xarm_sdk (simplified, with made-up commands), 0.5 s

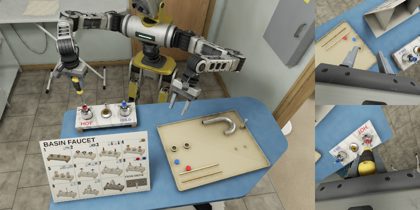R 541 -151 291, 0 0 -100, 16 -99 0, 31. L 498 319 297, 46 -11 -88, -24 -97 0, 50. Base. Camera 1108 427 1040, -61 -20 -76, -36 93 5
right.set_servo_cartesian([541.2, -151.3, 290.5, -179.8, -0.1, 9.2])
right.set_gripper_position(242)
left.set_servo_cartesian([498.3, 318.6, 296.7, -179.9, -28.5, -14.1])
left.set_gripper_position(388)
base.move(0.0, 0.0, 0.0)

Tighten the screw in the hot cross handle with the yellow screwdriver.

right.set_servo_cartesian([542.7, -153.3, 291.3, -179.9, -0.1, 70.3])
right.set_gripper_position(167)
left.set_servo_cartesian([498.1, 318.7, 296.5, -179.9, -28.6, -14.1])
base.move(0.0, -0.1, 0.0)
